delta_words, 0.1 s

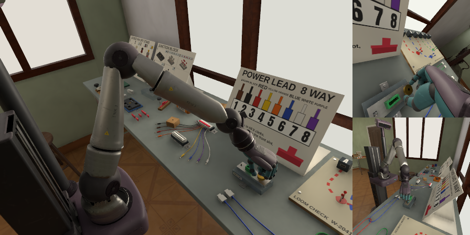R 215 593 526, -2 100 0, 92 2 -39, 17, tips 15 24 124, 15 70 126, 6 43 74, -10 41 65, -22 39 58. Base. Camera 650, -7 53 84, 99 12 0

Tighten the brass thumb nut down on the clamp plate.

R right 1 up 3 away 2 ccw 20 tipright 1 close 1t500500500i500499500m500501500r500499501l501500501 B500500500
